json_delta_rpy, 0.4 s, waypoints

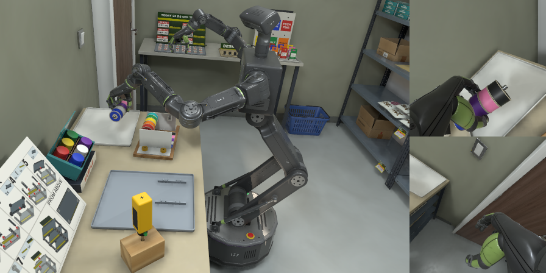R 448 -329 1123, -1 1 -100, 100 0 -1, 64, tips 15 7 125, 23 86 126, 7 86 125, -10 41 65, -22 39 59. L 643 199 977, 0 0 -100, -100 9 0, 50, tips 15 -14 124, 24 -79 125, 7 -79 125, -10 -41 57, -22 -41 51. Base. Camera 225 1537 1652, 1 -87 -50, -99 -7 9

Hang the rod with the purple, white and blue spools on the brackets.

{"right": {"position": {"x": -0.2, "y": 0.2, "z": 0.1}, "rotation": {"roll": 0.1, "pitch": 0.0, "yaw": 0.0}, "thumb": {"thumb_x": -0.3, "thumb_y": 0.0, "thumb_z": 0.0}, "index": {"index_x": 0.0, "index_y": -0.1, "index_z": 0.0}, "ring": {"ring_x": 0.0, "ring_y": 0.0, "ring_z": 0.1}, "little": {"little_x": 0.2, "little_y": 0.0, "little_z": 0.0}}, "left": {"position": {"x": -50.8, "y": 12.3, "z": 44.3}, "rotation": {"roll": 0.1, "pitch": -0.1, "yaw": 2.3}, "grip": 0.37, "thumb": {"thumb_x": 1.7, "thumb_y": -24.2, "thumb_z": -4.2}, "index": {"index_x": -1.2, "index_y": 12.9, "index_z": -1.9}, "middle": {"middle_x": -0.5, "middle_y": 13.8, "middle_z": -3.3}, "ring": {"ring_x": -0.2, "ring_y": -2.2, "ring_z": -1.2}, "little": {"little_x": 0.2, "little_y": -0.4, "little_z": -0.5}}}
